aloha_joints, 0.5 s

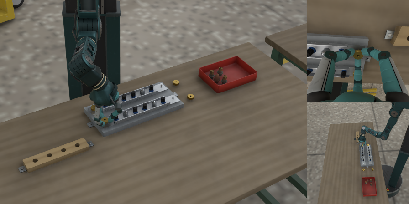R joints 4 5 95 41 -101 93, 408 47 43, 0 0 -100, 1 -100 0, 19, tips 0 -17 151, 16 9 152, -15 9 152. Torso joints 813. Base. Camera 1784 60 1229, -77 9 -63, 8 100 4
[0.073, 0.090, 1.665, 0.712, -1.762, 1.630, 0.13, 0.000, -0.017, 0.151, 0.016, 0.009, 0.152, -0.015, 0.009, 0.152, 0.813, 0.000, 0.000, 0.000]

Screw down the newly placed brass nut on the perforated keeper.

[-0.041, -0.084, 1.865, 0.330, -1.170, 2.620, 0.03, 0.000, -0.006, 0.147, 0.002, 0.001, 0.145, 0.001, 0.000, 0.143, 0.813, 0.000, 0.000, 0.000]
